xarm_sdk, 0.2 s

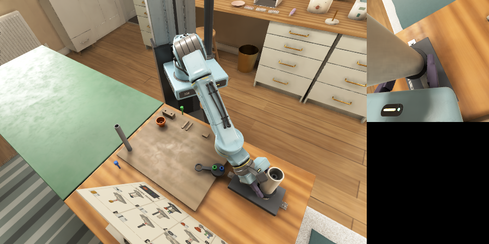R 835 -14 60, 75 27 -60, 34 -94 0, 58. Camera 978 -270 701, -62 14 -77, 31 95 -8
arm.set_servo_cartesian([835.2, -13.6, 60.1, -179.6, -53.0, 19.6])
arm.set_gripper_position(684)

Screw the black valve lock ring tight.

arm.set_servo_cartesian([830.7, -13.9, 58.2, -179.5, -52.4, 13.4])
arm.set_gripper_position(575)
